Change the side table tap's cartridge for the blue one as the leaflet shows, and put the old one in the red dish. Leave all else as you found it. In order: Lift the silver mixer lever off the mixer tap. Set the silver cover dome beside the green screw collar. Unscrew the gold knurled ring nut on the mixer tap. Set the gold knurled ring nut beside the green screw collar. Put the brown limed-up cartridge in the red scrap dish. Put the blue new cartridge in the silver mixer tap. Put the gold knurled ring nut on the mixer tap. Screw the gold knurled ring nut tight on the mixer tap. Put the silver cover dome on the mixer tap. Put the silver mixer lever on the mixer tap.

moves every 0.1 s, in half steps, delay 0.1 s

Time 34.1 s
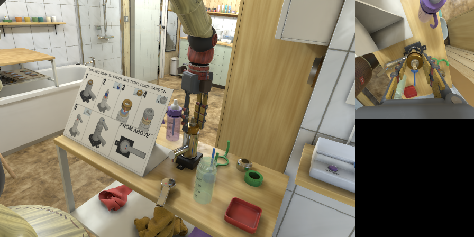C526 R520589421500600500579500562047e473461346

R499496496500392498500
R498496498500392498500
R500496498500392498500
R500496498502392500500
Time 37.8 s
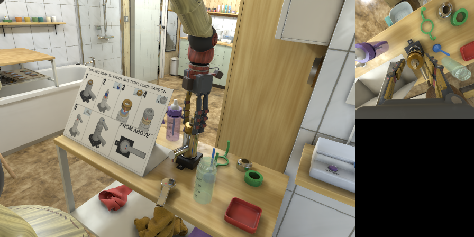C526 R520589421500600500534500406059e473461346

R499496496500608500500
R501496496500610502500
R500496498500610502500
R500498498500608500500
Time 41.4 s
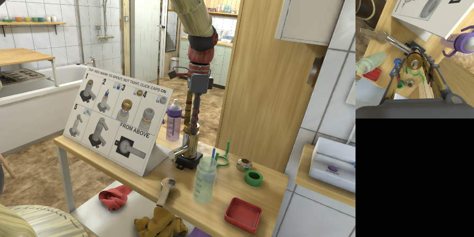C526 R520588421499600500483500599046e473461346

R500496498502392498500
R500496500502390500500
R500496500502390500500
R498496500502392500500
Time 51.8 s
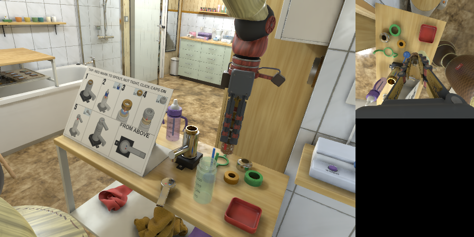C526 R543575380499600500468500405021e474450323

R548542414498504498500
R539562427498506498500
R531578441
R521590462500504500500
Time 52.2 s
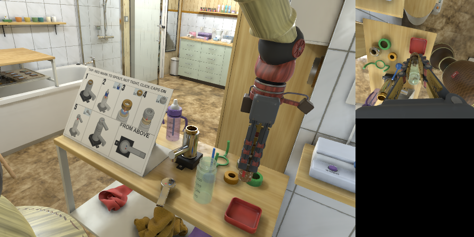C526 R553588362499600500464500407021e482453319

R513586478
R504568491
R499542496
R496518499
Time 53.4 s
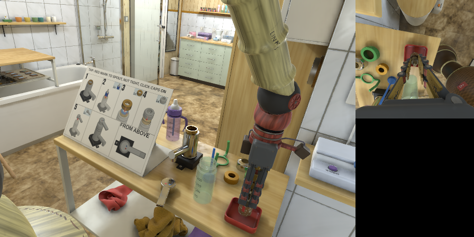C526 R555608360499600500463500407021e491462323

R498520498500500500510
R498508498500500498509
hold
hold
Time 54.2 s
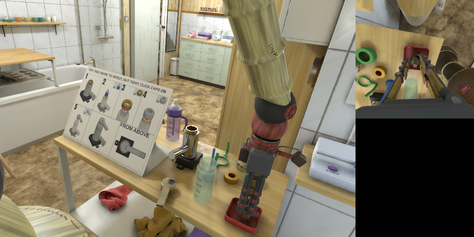C526 R555613360500600500463500407030e494464324

hold
hold
R498482498500500500510
R498462498
R498432498
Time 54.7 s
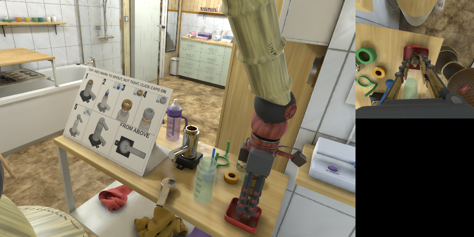C526 R555611360500600500463500407030e492462323

R498408498
R500390498500498500500
R498384498
R498384500500496502500
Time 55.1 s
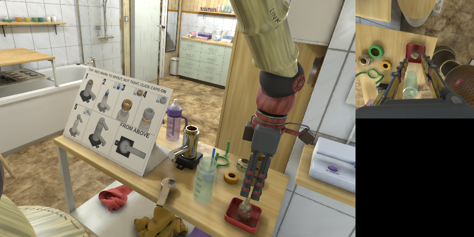C526 R555592360501600500464500407040e483454318

R498384502500496502500
R492386508500494502500
R482390518
R467398536500494502500
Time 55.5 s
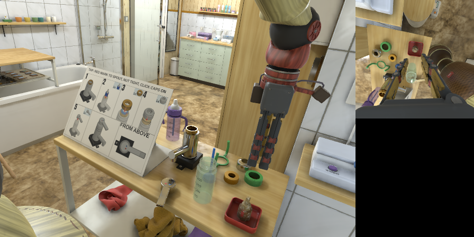C526 R554569361500600500467500406040e473447313

R456410550500494500500
R445432566500494502500
R436450576500494502500
R430470583500494502500
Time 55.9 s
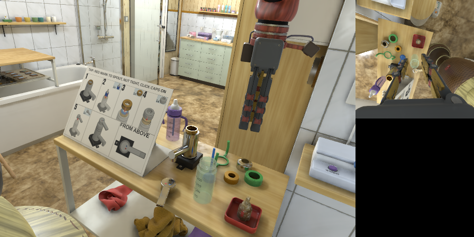C526 R544553373500600500470500405040e466443314

R430482587502494500500
R428492586502494502500
R428496584502494502500
R428498584502492502500
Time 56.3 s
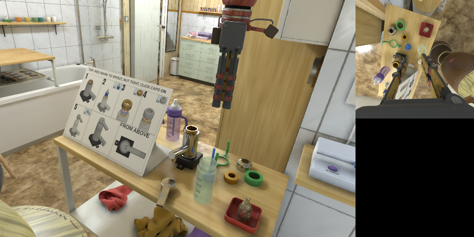C526 R530550391500600499474499403040e462444319

R428496586502492500500
R428496586502494500500
R428496586502494500500
R430496587502492502500
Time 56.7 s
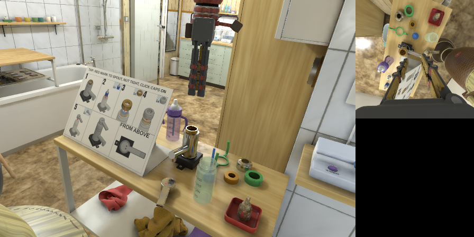C526 R517550407501600499478499402040e461445325

R430496587502492502500
R430498585502494502500
R428498584502494500500
R428496584504492501500
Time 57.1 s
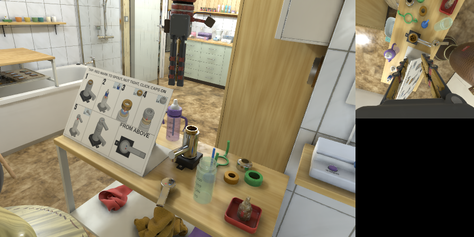C526 R501550427500600499484499401040e458449337

R428494586504492501500
R428494584502492502500
R428496584502494502500
R428496584502494500500
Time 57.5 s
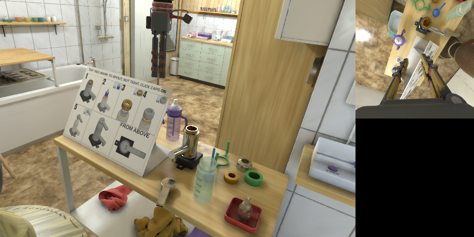C526 R488550444500600499489499401040e456452346

R428496584502494500500
R428494584502492500500
R430496585
R430500585502494500500
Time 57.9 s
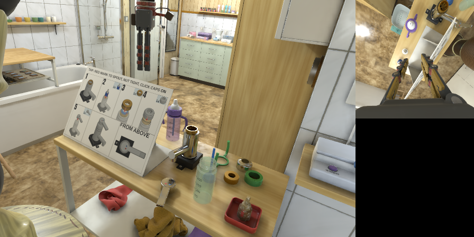C526 R474549462500600499493499400040e452460360

R430508583502494500500
R433522579504494501500
R437540574504494501500
R447564562502494500500
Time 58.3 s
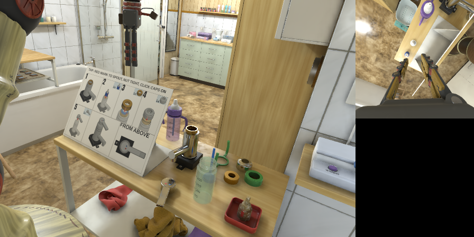C526 R460552480500600499497499400040e447472375

R456582550502494500500
R472598533502496502500
R484604519502496502500
R494610507502496500500
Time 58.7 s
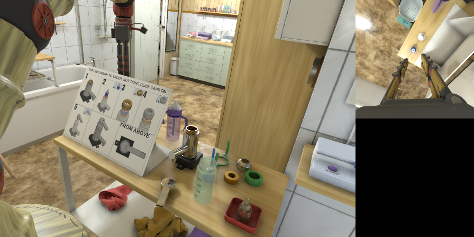C526 R450568492500600499501499400040e444487386

R498610500504496501500
R501606496504496501500
R501596494502496500500
R501572496
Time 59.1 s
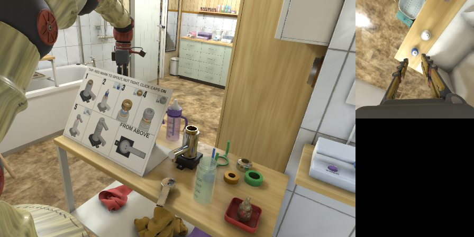C526 R449593493499600500505500400040e444497390

R501548496
R501518496
hold
hold
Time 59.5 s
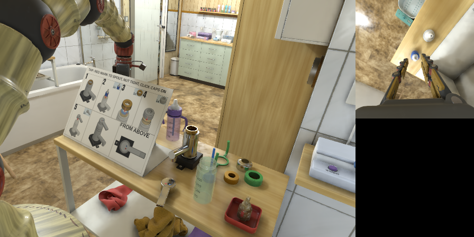C526 R449603493499600499505500400040e444499392

hold
hold
hold
hold
hold
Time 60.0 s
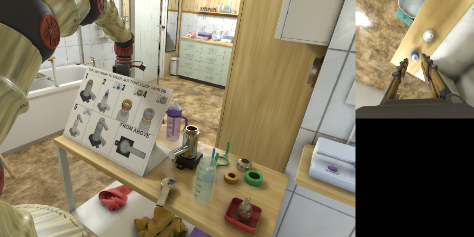C526 R449603493499600500505500400040e444499391

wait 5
R497506495
R495518495
R495534495500500498500
R497542497
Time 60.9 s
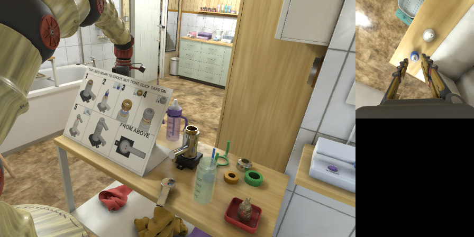C526 R449606492500600500505500400040e444500392

R499538496
R499524496
hold
R499498496
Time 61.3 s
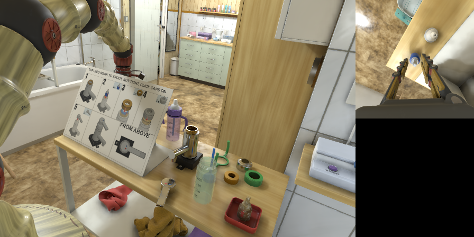C526 R449613492500600500505500400040e443504393

hold
R499496496500500500473
hold
hold
hold
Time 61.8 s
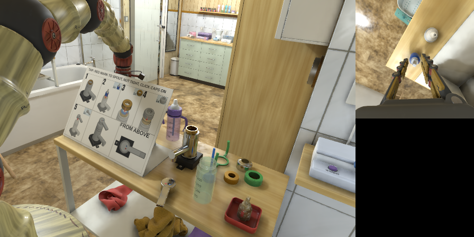C526 R449613492500600500505500400039e443504393

hold
hold
hold
hold
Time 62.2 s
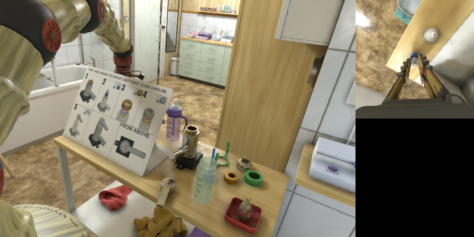C526 R449613492500600500505500400021e443504393

hold
hold
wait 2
R499482496
R501462496
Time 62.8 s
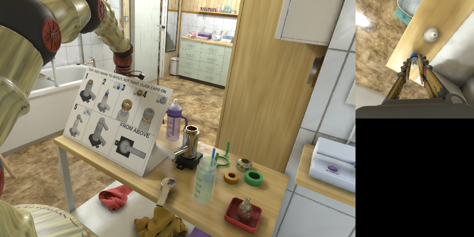C526 R449613492500600500505500400021e443504393

R504430493
R512406484500502500500
R520392474500504500500
R531394464
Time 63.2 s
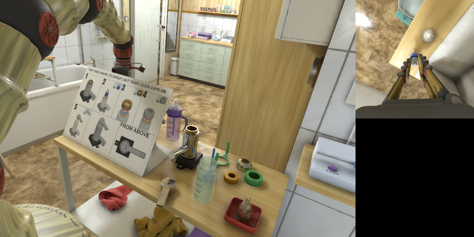C526 R450599491500600500504500400021e444493388

R543402454500504500500
R551410446498504500500
R559420437498504500500
R564428432498504500500
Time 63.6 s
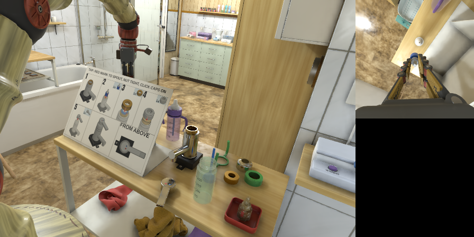C526 R459580482500600501501501400021e448478378

R567436429498504500500
R569440427498504500500
R572444426498506500500
R572444426498506500500
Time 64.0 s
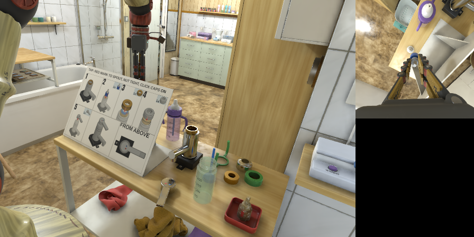C526 R473567468500600501498501400021e454466365

R572444426498506500500
R572442426
R572442426498504500500
R571442428498506500500
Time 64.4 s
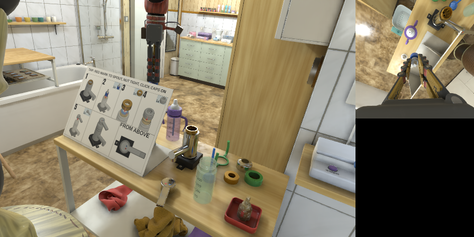C526 R486558455500600501495501400021e457459356

R571444428498506500500
R572444426498506498500
R572450424
R573460422498504500500
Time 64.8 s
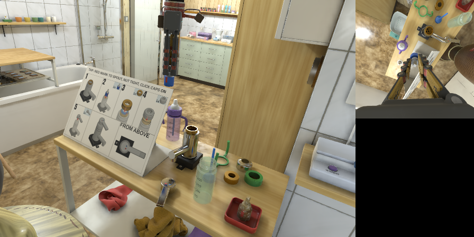C526 R501547441500600501491501400021e461452344

R574490424498504500500
R571522430498506500500
R553562446
R534588465500504498500
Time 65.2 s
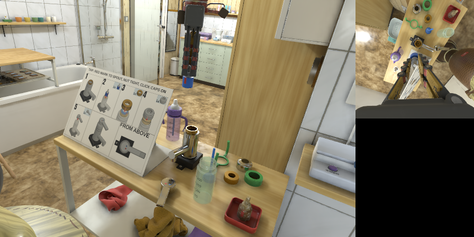C526 R516545425500600500488500401021e464449336

R514606483500504498500
R504606491
R501590496500502498500
R500568498
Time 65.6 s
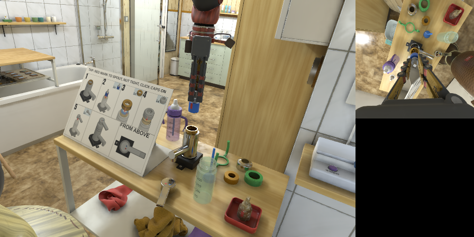C526 R520568421500600500485500401021e469454340

R498542498
R497524495
R499506496
hold
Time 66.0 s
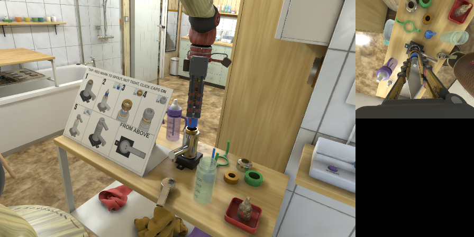C526 R520576421501600500485500401021e470456342

hold
hold
hold
R498498498
R498500498
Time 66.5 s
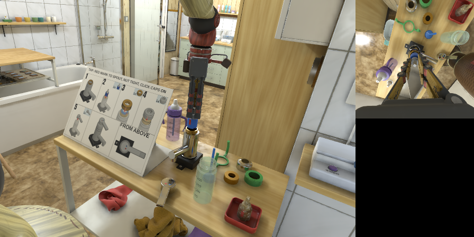C526 R521576421501600500485500401021e470456342

R500504500500500502500
R500508500
R500510498
R499510496
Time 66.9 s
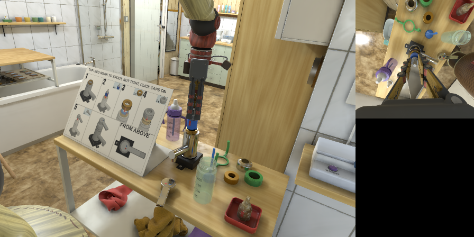C526 R521579421500600500485499401021e471457343

R499508496
R498508498
R498512498
R498516498
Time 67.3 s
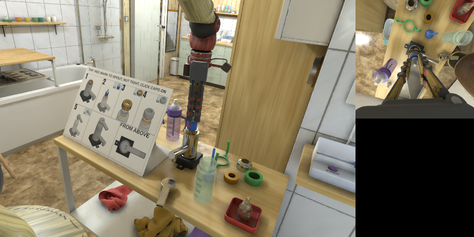C526 R521580421500600500485500401021e471458344

R498514498
R498506498
R497506495
R499508496
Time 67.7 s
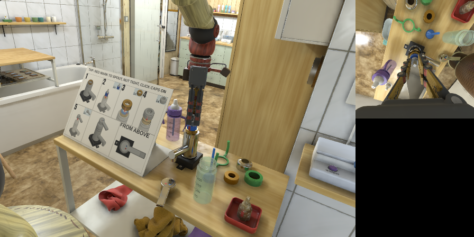C526 R521583421500600499485499401021e472459344

R498508498
R498508498
R498504498
hold
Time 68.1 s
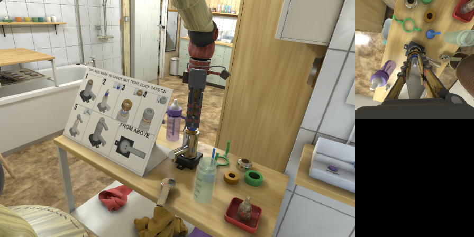C526 R521585421500600500485500401021e472459345

hold
R500496498
hold
hold
hold
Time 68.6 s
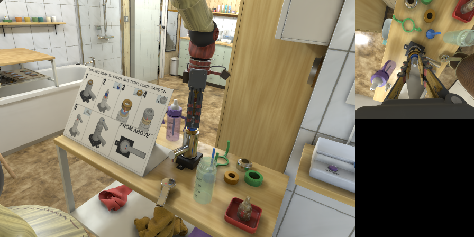C526 R521585421500600499485499401021e472460345

R499496496
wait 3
R498496498500500500510
R498496498500500500509
hold
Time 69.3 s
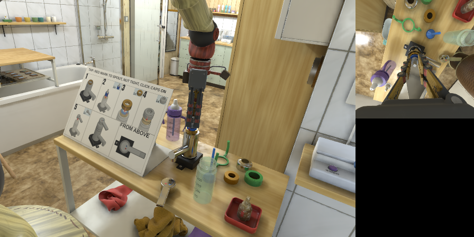C526 R521585421500600500485500401021e472459345

hold
hold
hold
R501496496500500500510
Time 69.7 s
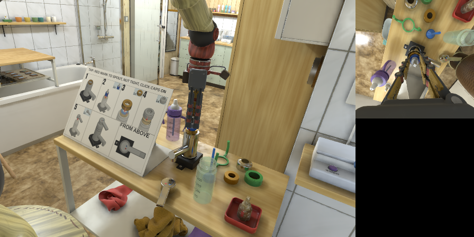C526 R521585421500600500485500401030e472459345

R501486496
R498474498500500500533
R499452496
R502436492
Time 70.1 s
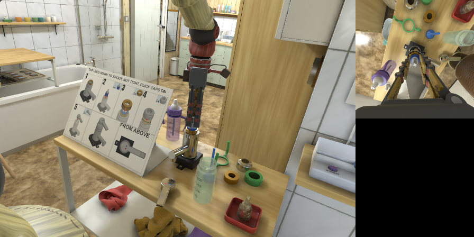C526 R521582421500600499485499401033e471458344

R525444479
R549472464
R570506450
R580528444
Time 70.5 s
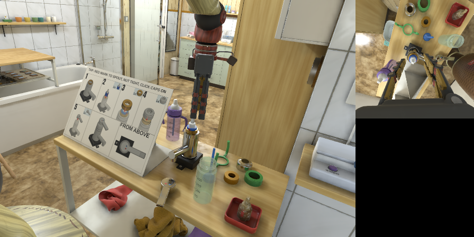C526 R527574417500600500485500401063e474456339

R580542442
R578548444
R569558448500498498500
R562570452
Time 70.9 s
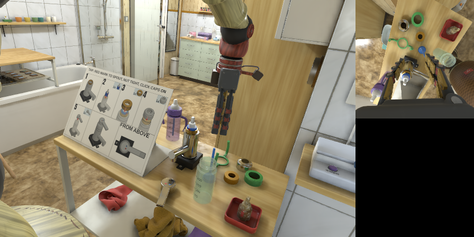C526 R544583405499600500485499401063e483460339

R551584462
R541592472
R525596481500498498500
R513592487
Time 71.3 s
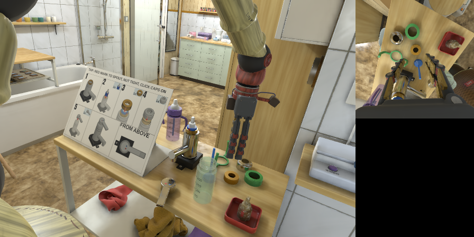C526 R553598399499600500486500401063e490467341

R506570493
R501544496
R498518498
hold
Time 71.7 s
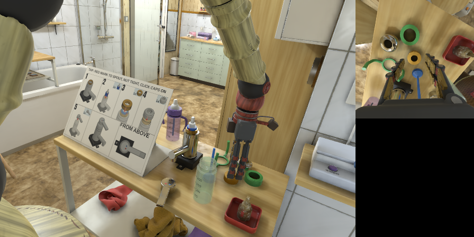C526 R555614398499600500487500401063e496474344

R498498498
hold
hold
hold
hold
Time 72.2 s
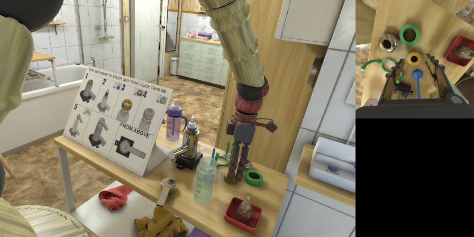C526 R555615398500600500487500401063e496475344

hold
R500510498
R502524498
R500532498
R500526500
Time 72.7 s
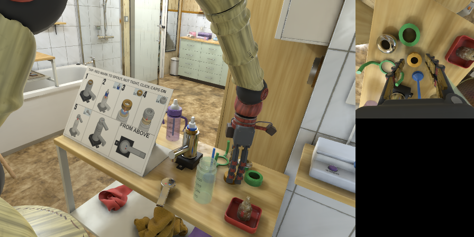C526 R555619398500600500487500401063e498477346

R498514498
hold
hold
R498496498500500500474
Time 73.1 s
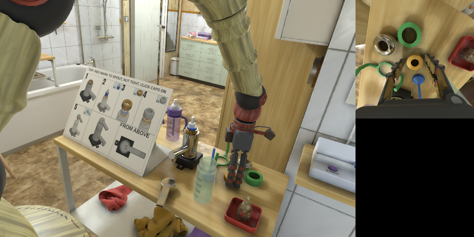C526 R555622398500600500487500401063e498479346

hold
hold
hold
hold
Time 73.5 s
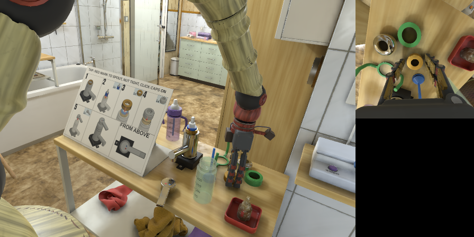C526 R555622398500600500487500401059e498479346

hold
hold
hold
hold
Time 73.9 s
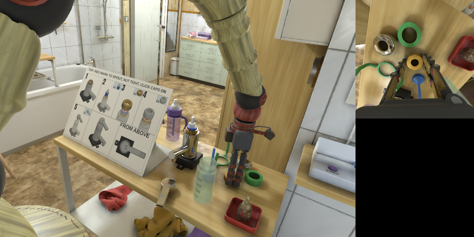C526 R555622398500600500487500401047e498479346

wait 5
R500498498
hold
hold
R498482498
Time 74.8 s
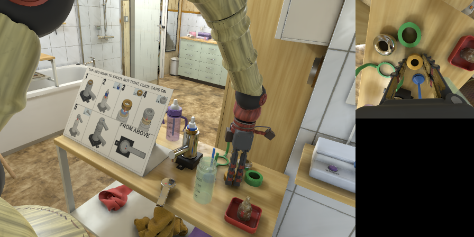C526 R555622398500600500487500401046e498479346

R498464498500498500500
R498430498502492500500
R497406495500484500500
R496386499500478500500
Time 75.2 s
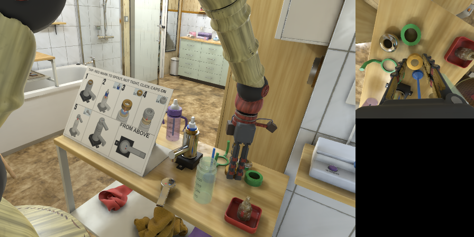C526 R555610398500600500492500400046e494472343

R491384502500476500500
R481386510500472500500
R472390516500470500500
R453400528498468502500
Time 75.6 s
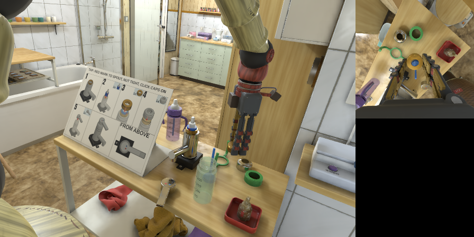C526 R552587400501600501511500401046e486462337

R438414538500468502500
R421438550500468502500
R412460556500470502500
R407476559500472500500
